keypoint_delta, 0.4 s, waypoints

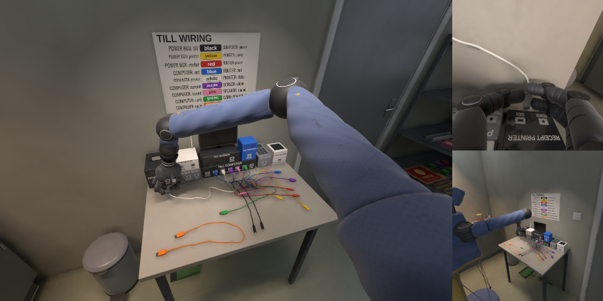R -281 641 645, -19 98 8, -89 -13 -44, 4, tips 0 -16 159, 15 5 158, -15 16 161. Base. Head -17 32. Camera 1495, 0 54 84, 100 0 0

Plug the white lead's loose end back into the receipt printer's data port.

R496522522479496497486494505t500505497i500499500m500492496 B500500500
